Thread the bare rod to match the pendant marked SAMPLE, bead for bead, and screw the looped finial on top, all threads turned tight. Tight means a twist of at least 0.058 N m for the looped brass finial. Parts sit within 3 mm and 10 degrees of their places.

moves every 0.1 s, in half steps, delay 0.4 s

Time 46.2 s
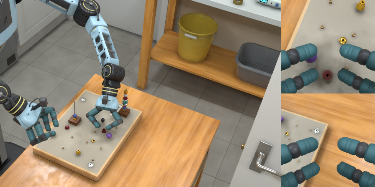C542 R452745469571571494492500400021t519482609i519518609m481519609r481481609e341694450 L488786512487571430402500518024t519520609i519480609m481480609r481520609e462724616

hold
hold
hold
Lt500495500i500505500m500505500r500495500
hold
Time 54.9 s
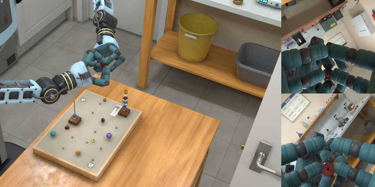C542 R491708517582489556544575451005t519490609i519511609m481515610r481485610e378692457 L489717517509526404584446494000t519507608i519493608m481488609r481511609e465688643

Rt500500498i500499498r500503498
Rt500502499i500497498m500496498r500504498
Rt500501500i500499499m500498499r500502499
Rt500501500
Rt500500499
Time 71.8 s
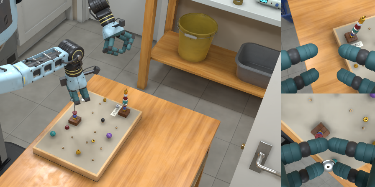C542 R464760528510599503542499409000t519493608i519507608m481513609r481487609e402702474 L503745578550571450429500430022t519519609i519481609m481481609r481519609e446693675

hold
hold
R501500502
R505502503
R506504505
R506504505
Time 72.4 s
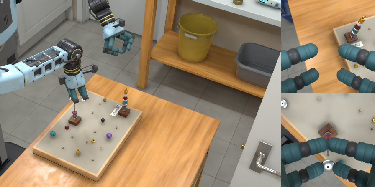C542 R463762531510599505543500410000t519493608i519507608m481513609r481487609e402703475 L503745578550571450429500430022t519519609i519481609m481481609r481519609e446693675

R506504505
R505504503
hold
R500502500
R497502499
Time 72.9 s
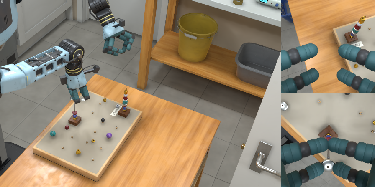C542 R464763531509599505543500410000t519493608i519507608m481513609r481487609e403703476 L504745578550571450429500430022t519519609i519481609m481481609r481519609e446693675

R496504499
hold
R493504498
R495504497
R497506499
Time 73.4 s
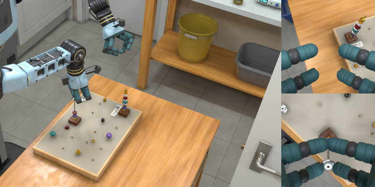C542 R465763532510599505543500410000t519493608i519507608m481513609r481487609e404704477 L504745578550571450429500430022t519519609i519481609m481481609r481519609e446693675

R498508501
R498508501
hold
hold
hold
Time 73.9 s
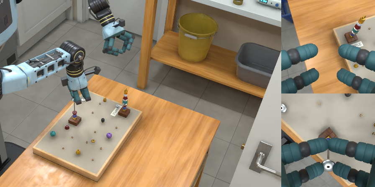C542 R465764532510599505543500409000t519493608i519507608m481513609r481487609e403704477 L503745578550571450429500430022t519519609i519481609m481481609r481519609e446693675

R497520497
R497542497e501510504
R495558497e502518506
R496560499
R496554499
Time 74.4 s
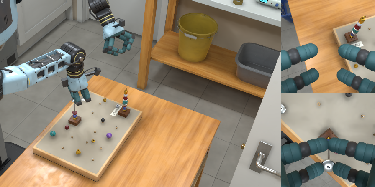C542 R465766532510599505543500410000t519493608i519507608m481513609r481487609e404705477 L503745578550571450429500430022t519519609i519481609m481481609r481519609e446693675

R497542497
R497524497
hold
hold
hold
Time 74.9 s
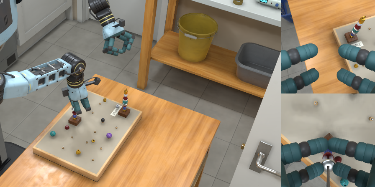C542 R465779532509599505543500410000t519493608i519507608m481513609r481487609e404710478 L504745578550571450429500430022t519519609i519481609m481481609r481519609e446693675

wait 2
Rt500496500i500503500m500501499r500499499
Rt500489501i500510501m500506500r500494500
Rt500488501i500515501m500509501r500491501
Rt500488501m500508501r500492501
Rt500493500
hold
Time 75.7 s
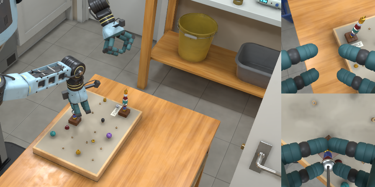C542 R465780531510599505543500410001t519491608i519508608m481514608r481486608e403710478 L504745578550571450429500430022t519519609i519481609m481481609r481519609e446693675

hold
R496494501
R496466501
R497432499
R494400495501502497500
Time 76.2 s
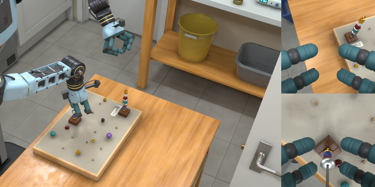C542 R465780531510599505543500410029t519478609i519522609m481522609r481478609e403710478 L504745578550571450429500430022t519519609i519481609m481481609r481519609e446693675

R488390489503502495500
R469416468505508484500e455464445
R449454445511512474500e417484417
R439492433514516466500e391502407
R440516435515516462500
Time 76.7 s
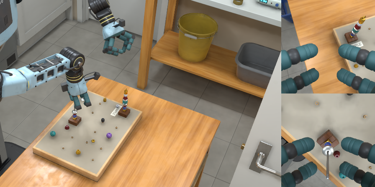C542 R464765531511599505542500409029t519477609i519522609m481522609r481478609e402705476 L504745578550571450429500430022t519519609i519481609m481481609r481519609e446693675

R447532445515516462500
R455542456513516460500
R461552464513516460500
R467562468510516459500
R473572475510516459500
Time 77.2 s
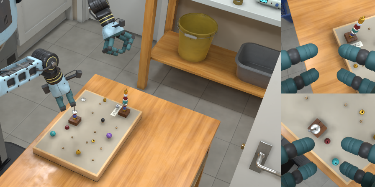C542 R454762519537592512532499405029t519477609i519522609m481522609r481478609e381705458 L503745578550571450429500430022t519519609i519481609m481481609r481519609e446693675

R478578482509516462500
R484576490506510473500
R491564497503506482500
R496540499
hold
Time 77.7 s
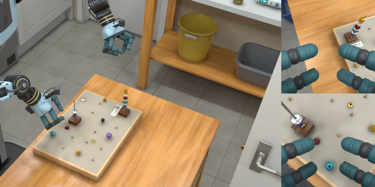C542 R449774512561578513521500402029t519477609i519522609m481522609r481478609e364712453 L503745578550571450429500430022t519519609i519481609m481481609r481519609e446693675

hold
hold
R500512500e509500501
R502522499
R502528499
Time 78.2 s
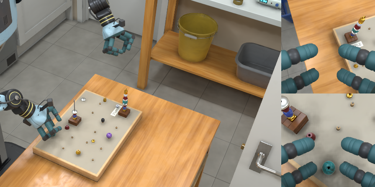C542 R448784511570571512517500401029t519477609i519522609m481522609r481478609e357720454 L504745578550571450429500430022t519519609i519481609m481481609r481519609e446692675

R501526502
R498520501
R498512501
hold
hold
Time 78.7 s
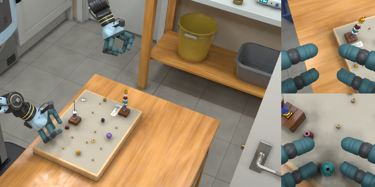C542 R448788511570571512517500401029t519477609i519522609m481522609r481478609e359722455 L503745578550571450429500430022t519519609i519481609m481481609r481519609e446692675

hold
Rt500505500i500495500m500495500r500505500
hold
Rt500505500i500495500m500495500r500505500
Rt500505500i500495500m500495500r500505500
Rt500505500i500495500m500495500r500505500
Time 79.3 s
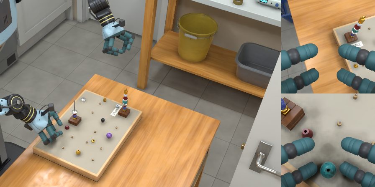C542 R448790511570571512517500401027t519478609i519522609m481522609r481478609e359723455 L503745578550571450429500430022t519519609i519481609m481481609r481519609e446692675

Rt500500499i500499499m500499499r500501499
Rt500500499i500498498m500497498r500503498
Rt500500498m500497497r500503497
Rt500502499i500497498m500495498r500505498
R497496499t500502499
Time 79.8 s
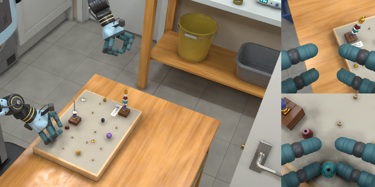C542 R448790511569571512517500401013t519486609i519515609m481517610r481484609e359723455 L503745578550571450429500430022t519519609i519481609m481481609r481519609e446692675

R497492499r500504498
R497490499i500499500
R498486501
R498482501
R500476500
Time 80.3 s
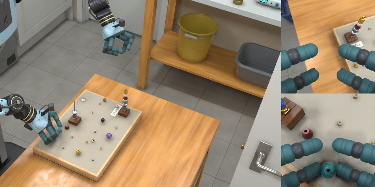C542 R448790511569571512517500401009t519487607i519512607m481516609r481484609e359723455 L503745578550571450429500430022t519519609i519481609m481481609r481519609e446692675

R498470501
R498466501
R498468501
R498476501
hold
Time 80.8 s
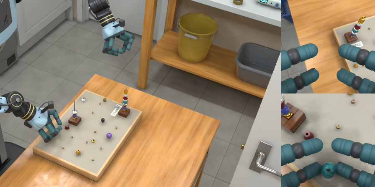C542 R449785511570571512517500401009t519487607i519512607m481516609r481484609e358721455 L503745578550571450429500430022t519519609i519481609m481481609r481519609e446692675

R498494501
hold
hold
hold
R501474504
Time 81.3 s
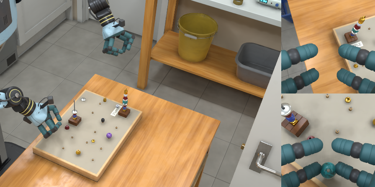C542 R448781511570571512517500401009t519487607i519512607m481516609r481484609e358719454 L503745578550571450429500430022t519519609i519481609m481481609r481519609e446692675

R507448508e513476494
R520422523e530472495
R535412539e552474500
R551414555e577482511
R561422567e596486524
R564440570e598492532
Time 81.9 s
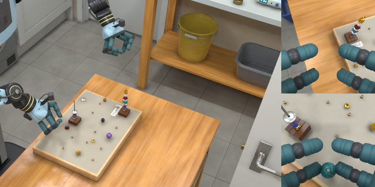C542 R450774513570571512517500401009t519487607i519512607m481516609r481484609e360716453 L503745578550571450429500430022t519519609i519481609m481481609r481519609e446692675

R561456567e589496535
R543482549
R527502531501500497500
R509510514
hold
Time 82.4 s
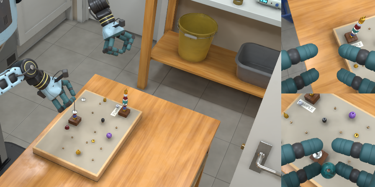C542 R463759526569571512517500401009t519487607i519512607m481516609r481484609e379713459 L504745578550571450429500429022t519519609i519481609m481481609r481519609e446692675

hold
R497500499
hold
hold
hold
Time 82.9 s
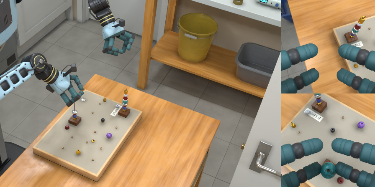C542 R466759530570571512517500401009t519487607i519512607m481516609r481484609e384715462 L503745578550571450429500430022t519519609i519481609m481481609r481519609e446693675

hold
R498500501
R500502500
R500504500
R497504499
R496504499
R496506499
R498506501
R498508501
